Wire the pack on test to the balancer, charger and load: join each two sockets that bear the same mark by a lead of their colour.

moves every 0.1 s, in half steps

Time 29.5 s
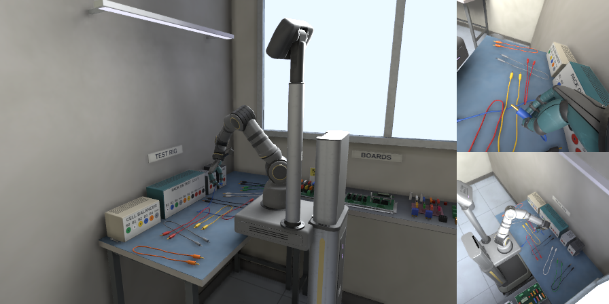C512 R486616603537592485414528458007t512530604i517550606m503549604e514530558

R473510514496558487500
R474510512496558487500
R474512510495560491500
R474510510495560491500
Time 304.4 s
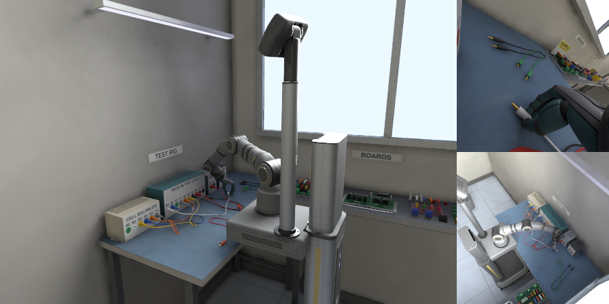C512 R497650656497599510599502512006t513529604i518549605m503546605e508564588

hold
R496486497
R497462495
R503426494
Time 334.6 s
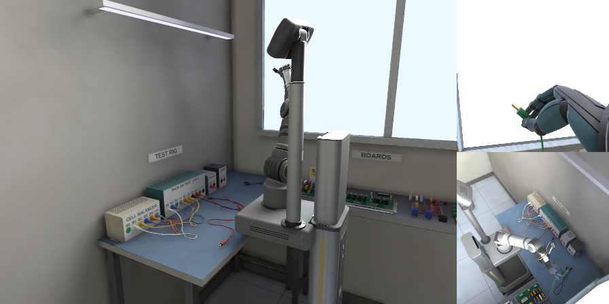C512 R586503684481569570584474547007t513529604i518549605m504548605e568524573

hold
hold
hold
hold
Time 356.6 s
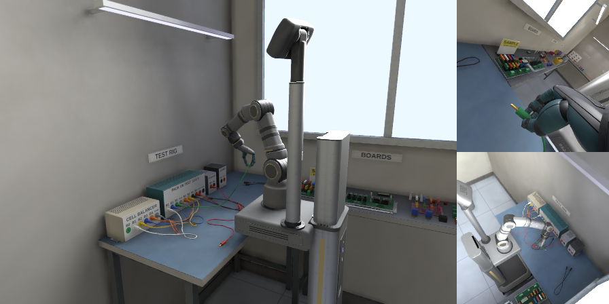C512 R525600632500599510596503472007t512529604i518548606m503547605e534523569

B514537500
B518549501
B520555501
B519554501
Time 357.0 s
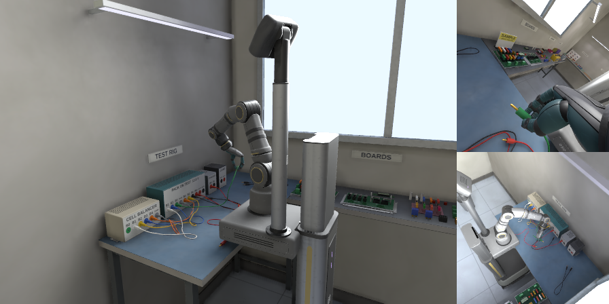C512 R507600618501599510596502473007t512529604i518548606m503547605e519523557

B517549500
B514538500
B509524500
hold
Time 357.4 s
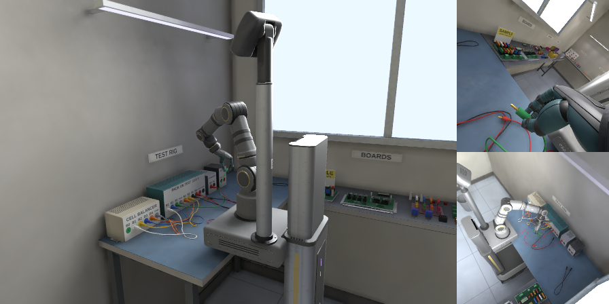C512 R495600608501599510596502473007t512529604i518548606m503547605e506523546

hold
hold
hold
hold
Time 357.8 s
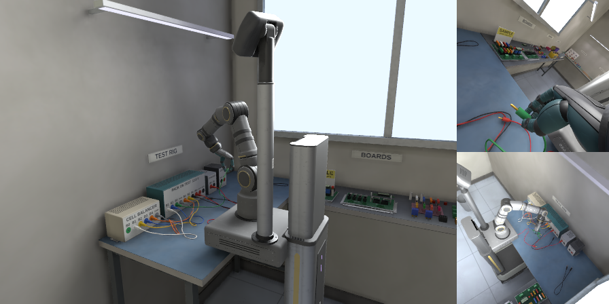C512 R496600609501599510596502473007t512529604i518548606m503547605e506523546

hold
hold
R498478498
R493456493498498500500
R476430475496488501500
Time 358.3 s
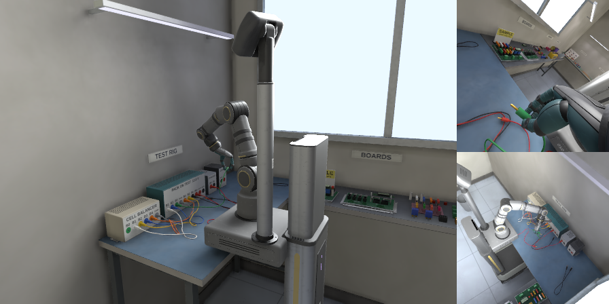C512 R496597608501599510596502473007t512529604i518548606m503547605e507522545

R455424455491478503500
R433436431487470504500
R421458417483466503500t502516495
R412484409484464501500t502518493i499488495m500494497
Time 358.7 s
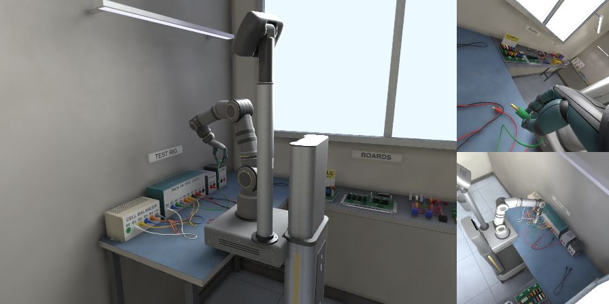C512 R486586598498600504599503488007t512529604i518548606m503547605e510520539

R411502407484462501500t503520492i499486494m500493497
R409516407488464500500t503521492
R411526409488464500500m501493497
R411532409490466500500t502519493i498487495
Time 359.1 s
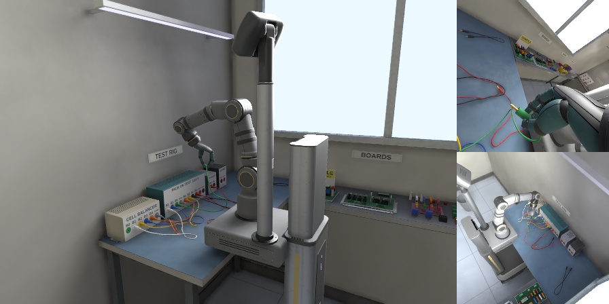C512 R470588581498600495599503511006t512529604i519548606m503547605e508520536

R410538411492466501500t502518494i498489496m501494498
R412542411496466501500t502517495
R412546413498466502500t502517494
R414548414500466502500
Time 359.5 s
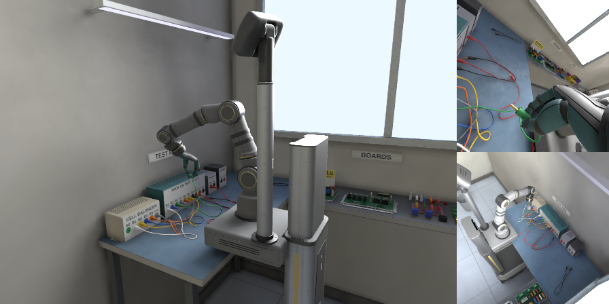C512 R454595565500600492595503531007t512529605i519548606m504547606e501522535

R413552416502468502500t502520493i498487495m500493497
R415556416503468505500t503522492i498485494m500492496
R415558418505468505500t503522491
R417560418505468507500t503523491m500492496
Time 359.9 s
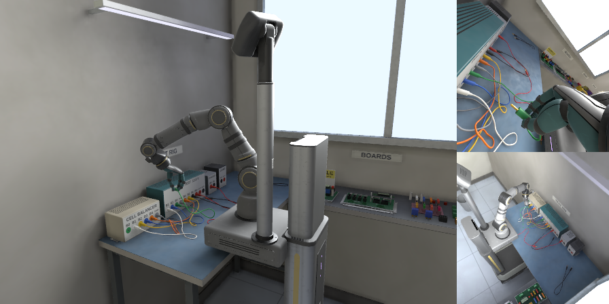C512 R441603552500600493588503547006t512529605i518548606m503547606e490527533

R416564422507468507500i499484493
R418568425508468510500
R420572427510468512500
R421576431510468512500
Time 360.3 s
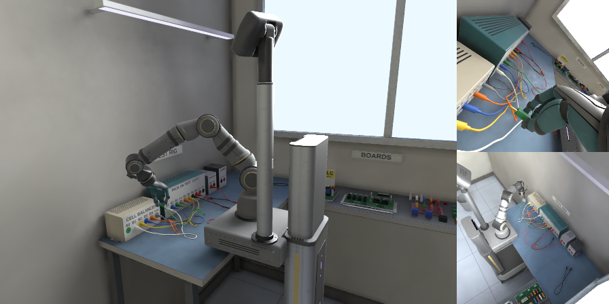C512 R424617536496600498575504566006t512528605i522546605m502547606e478535529

R422580435510468514500e440564469
R426584446510470514500
R435584456508472514500
R450572473506478511500
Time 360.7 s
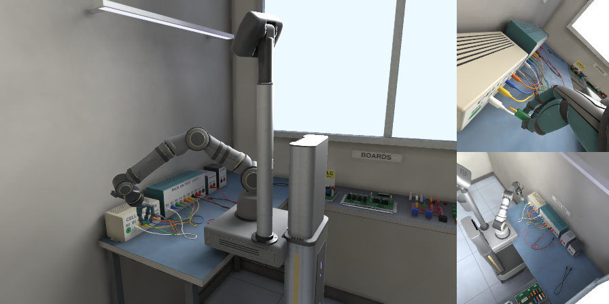C512 R411631526489599503561505579006t511528605i522546605m502547606e468547523

R466556488505484509500
R480536500503490507500
R487522504t503521492i495489495
R495512503t503518494i495491496m501493497
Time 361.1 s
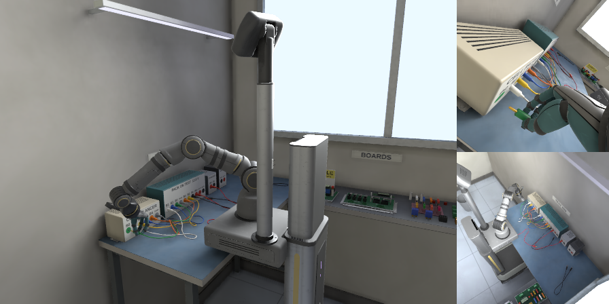C512 R406640524485599504555505584006t511528605i521546605m502547606e465552520

Ri496490496
hold
hold
hold
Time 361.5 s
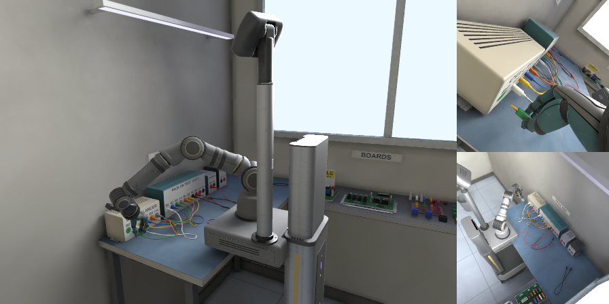C512 R406640524484599504555505584006t512528605i518548606m503546606e464553520

hold
hold
R501496504
hold
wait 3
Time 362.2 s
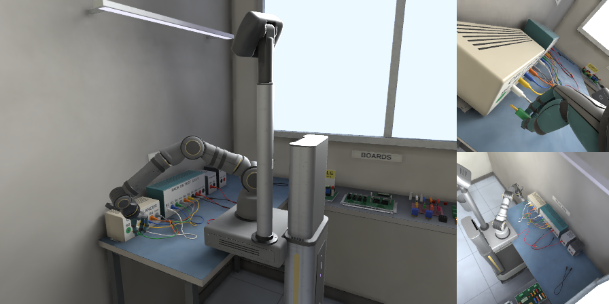C512 R406640524484599504555505584006t512528605i518548606m503546606e465552520

R490500510498500500500
R480500519496500497500
R476500520
R481500515
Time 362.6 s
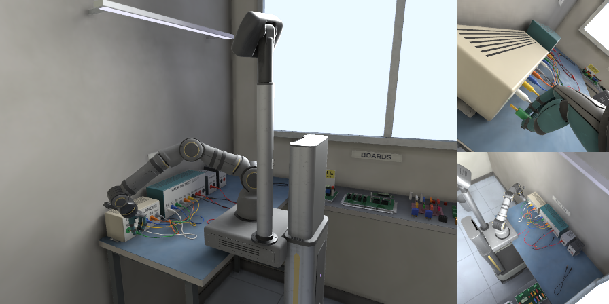C512 R403640527486599503555506583006t512528605i518548606m503546606e463555521

R486498510
R488498510
R488498510
R488498508
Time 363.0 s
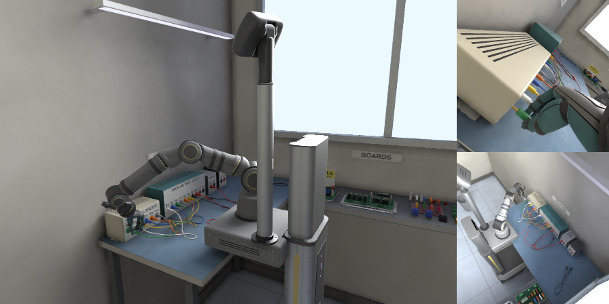C512 R401640528486599503555505583006t511528605i517548606m503546606e462557522

R490498508t503520493i499487495m501493497
R491498506t504522492i499486494m501492496
Rt505523491i500484494m501491496
hold
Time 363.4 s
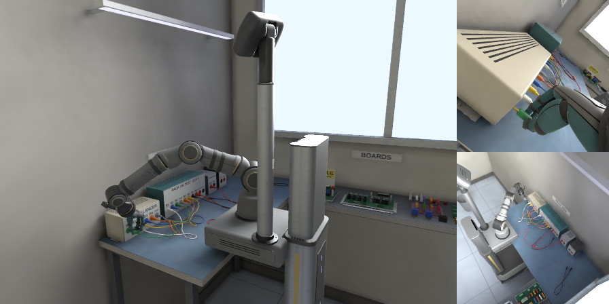C512 R401640528486599502555505583006t510529605i517548606m503547606e462557522

hold
R500498500i496484493
R507498495
R516498491
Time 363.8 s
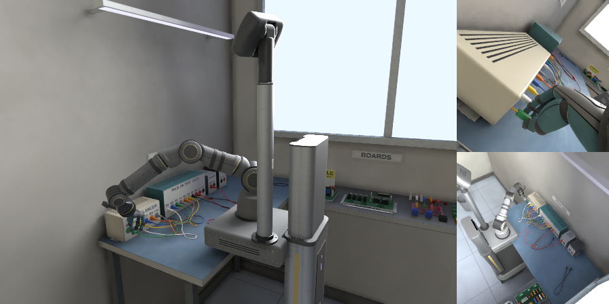C512 R401640528486599503555506583006t510529605i520547606m503547606e463556522

R521500487500498500500
R518498491t504518494i497488495m501492496
hold
hold
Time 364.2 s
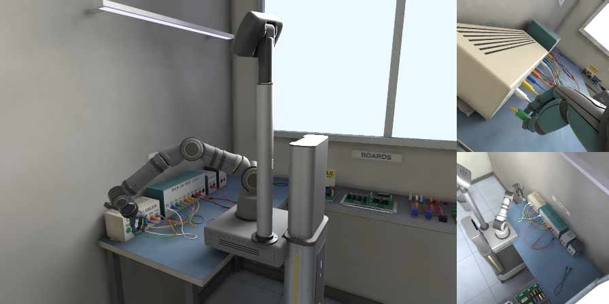C512 R404640526486599503554505584006t510529605i519547606m503547606e464554521

hold
R500498502502504502500
R497498504505506505500
R495498503506508509500
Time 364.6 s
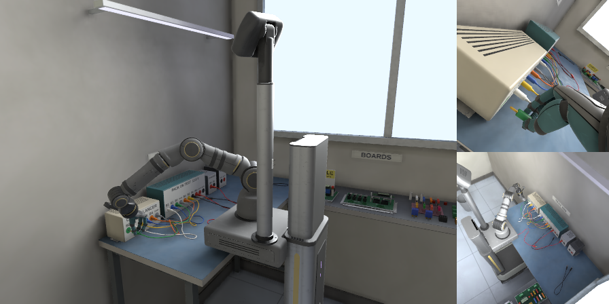C512 R403640526484599505556505583006t510529605i519547606m503547606e464554521

R495498505506506509500
R493498507
R490498508502502502500
R488498510
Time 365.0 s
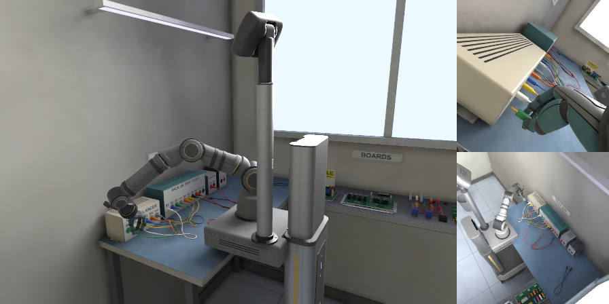C512 R402640527481598507558505581006t510529605i519547606m503547606e464555520

R488500510
R488498510
R488498508
Rt505520493i498487495m501491496
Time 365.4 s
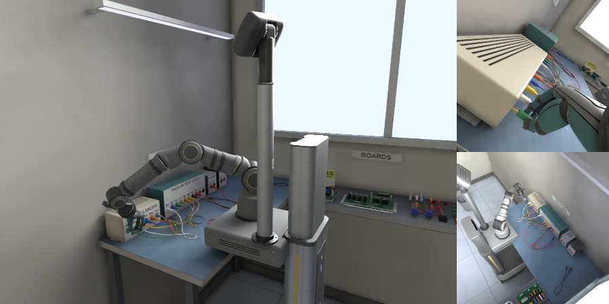C512 R401640528481598507558505581006t509529605i519547606m503548606e463556520

Rt506522492i498486494
Rt507523491i497484493m501489495
hold
hold
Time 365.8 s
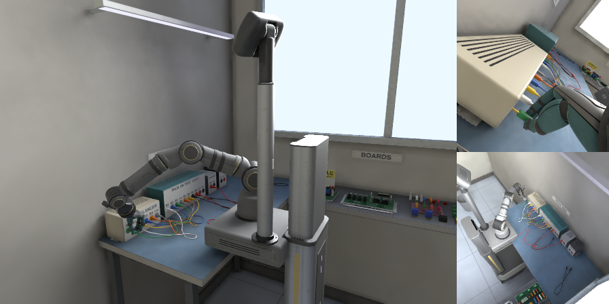C512 R400640528481598507558505581006t508529605i514548606m503548607e463557520

Ri502483493
R502498502
R511498498
R516498493
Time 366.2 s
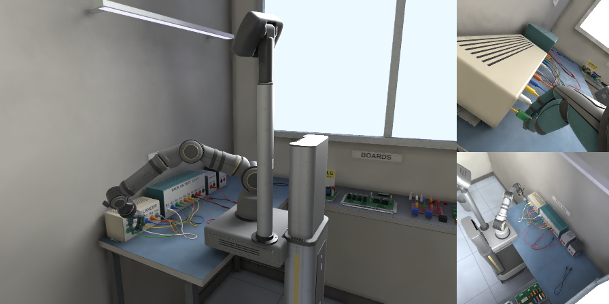C512 R401640528481598508558505581006t509529605i516547606m503547606e463556520

R521500487
R518500491t505517494i501488495m501492496
hold
hold
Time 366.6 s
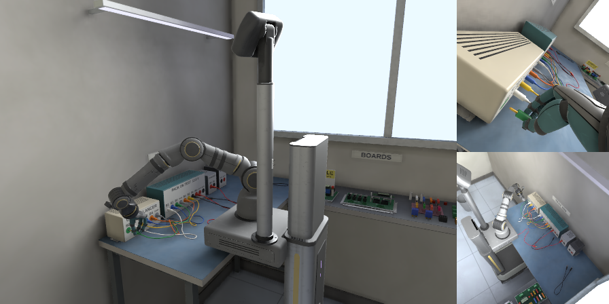C512 R403640526481598507558505581006t510528605i519546606m504547606e464554520

Ri498490496
hold
R500498502500502500500
R500498502495506495500
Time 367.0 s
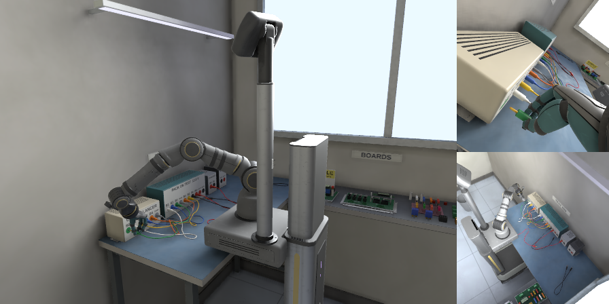C512 R403640526481598508558505581006t510528605i518547606m504547606e464554520

R497500504492512490500
R495500507486516485500
R494502509487516483500
R492500511490512488500
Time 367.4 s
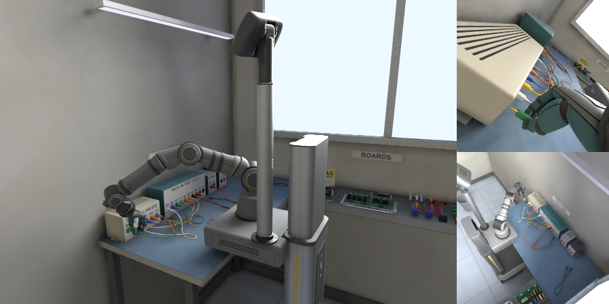C512 R403640527490599502566505575006t510528605i518547606m504547606e462558521

R488500510
R486500510
R488500510
R488498510
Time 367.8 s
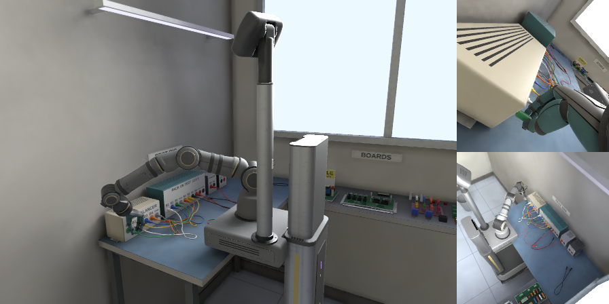C512 R401640528491600501567505574006t510528605i518547606m504547606e460562522

R490498508
R493498507
Rt505519494i499489496m500491496
Rt505521492i499488495m500490495
Rt506523491i499486494
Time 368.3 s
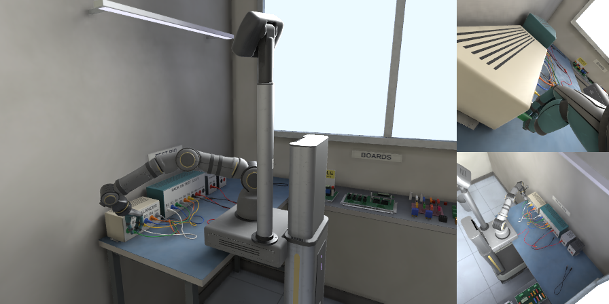C512 R400640528492600501567505574006t509529605i517547606m503547606e460564522

Rt506524491
Rt507527489i499483493m501488494
R495498505t508530486i499481491m501487493
R490498508t508530486
R484498509t507531486i496481491
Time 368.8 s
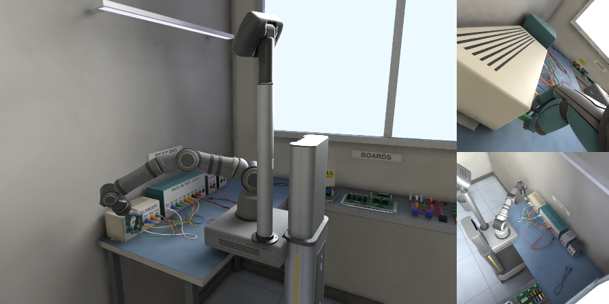C512 R399640529492600501567505574005t508529605i520546606m502547606e459565522

R484498511
R484498509
R484498509i499479490
R484498509
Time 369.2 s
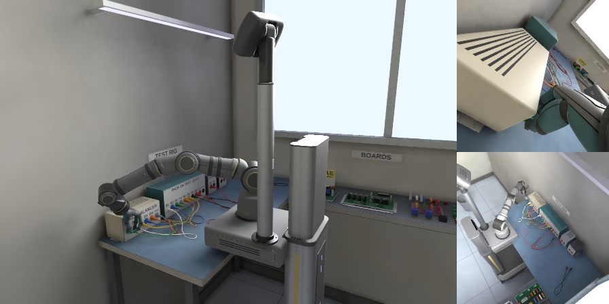C512 R398640530492600501567505574005t506530604i517547606m501549607e459568522

R484498507
R485500505
R487500504
R491500505
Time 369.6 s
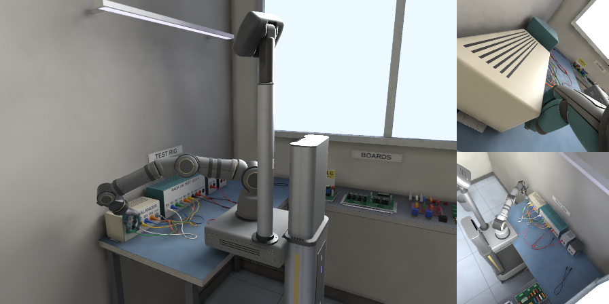C512 R396640530492600501567505574005t507531604i518548606m501549607e458570521

R495500505
R501500504
R506500503
R508500501
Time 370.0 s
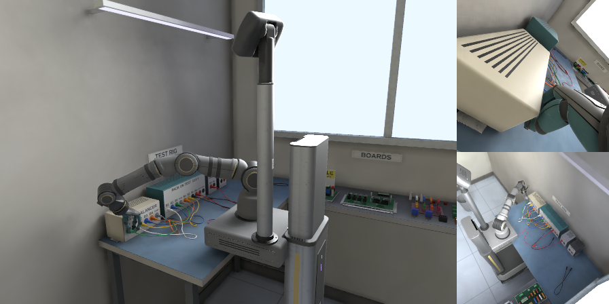C512 R397640530491600501567505574005t507530605i518547606m501548607e459568522

R510500500
hold
hold
hold
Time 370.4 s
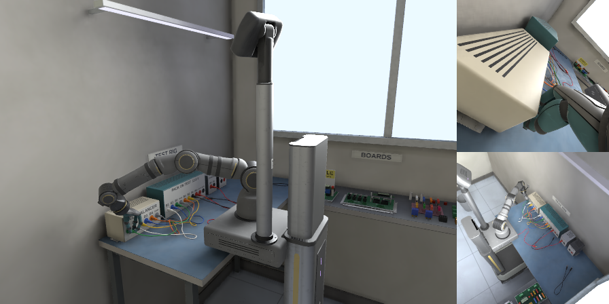C512 R397640530491600501567506574005t508529605i518546606m502547606e459566522

R504500501
R504498501t506523490i498486493m502491495
R506496499t505507497i499499498m501500498
R511492496t504495499i500508499m500507499
R516480493500498500500t504494499i501510499m501509499
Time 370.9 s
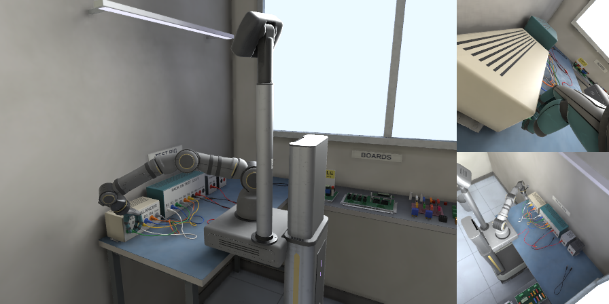C512 R398639529491600501567505574011t512526604i517550605m502551605e459565522

R522470490500494502500t503495500i501509500m501508500e515452507
R538466478501484504500i500504500m501504500e528426505
R555470467501474504500t500499500m501501500
R559476464501472504500
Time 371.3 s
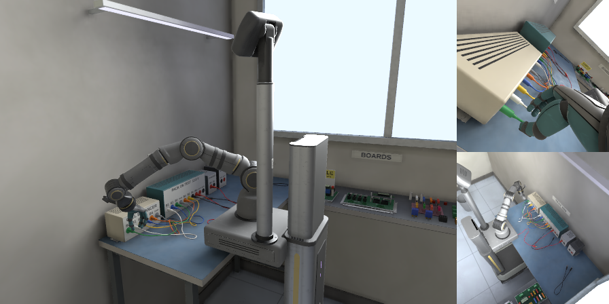C512 R404635526489599501561506579021t513522604i518556605m503556605e464554523

R552482471499476504500
R531490485500486502500
hold
hold
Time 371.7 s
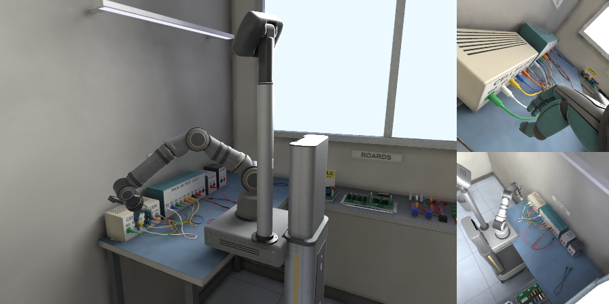C512 R410632522487599499551507586021t513523604i517556605m504556605e469545522

R500498502500500500500
hold
R503496505t500501500i500499500m500499500
R511488516500498500500t500504500i500498500
R520478536500496500500t500501500i500499500
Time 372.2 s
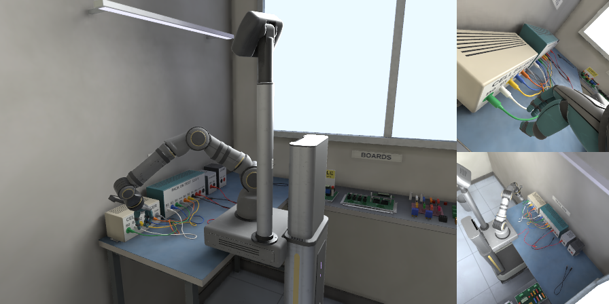C512 R411631523487599499551507586018t513525604i517555605m504555605e469544522

R537470567500494500500t500505499i500498500m500498500
R553466593500490500500t500499500i500500501m499500500
R564468609500488498500
R567470613502488498500i500501500m500501500
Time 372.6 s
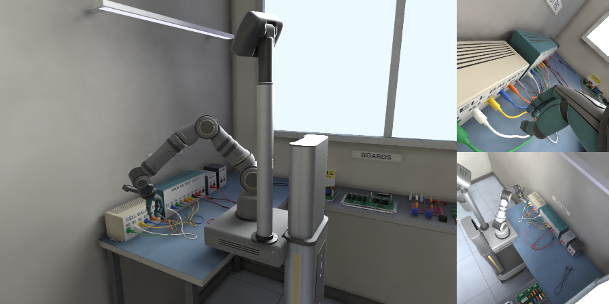C512 R420626539487599499545507589018t513525604i517555606m503555605e478535527

R567476615502490498500
R567476617502490498500
R569478616500488498500
R569480616500488500500
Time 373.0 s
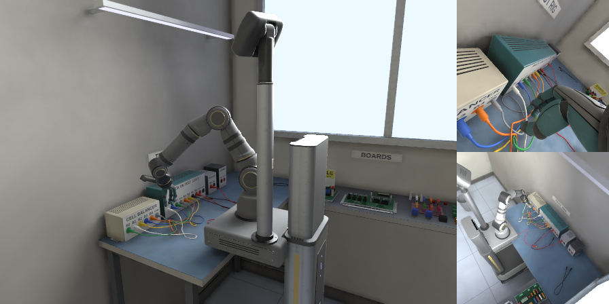C512 R432622559488599499539506592019t513524604i517555605m504555605e490526532

R569482616502488500500
R567482617502488500500
R567484617502488498500
R567484617502490498500
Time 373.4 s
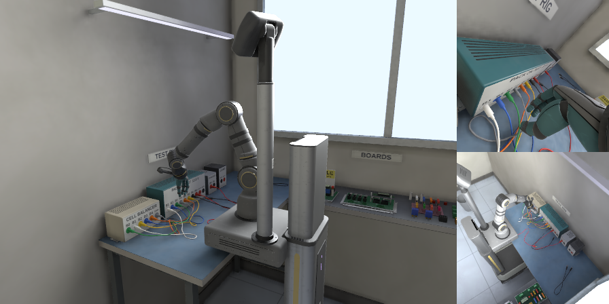C512 R444619580488599498532505595019t513524604i517555605m504555605e500522534

R567486615502490498500
R567486615502490500500
R567488615502488500500
R568490618502488500500
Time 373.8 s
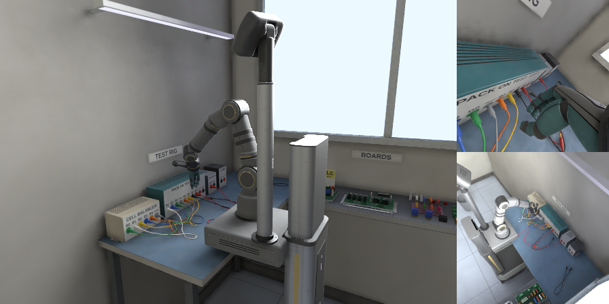C512 R456617600488599498526505596019t513524604i517555605m504555605e506521537

R568492618502488498500
R568494618502488498500
R567496617502488498500
R567498617502486500500
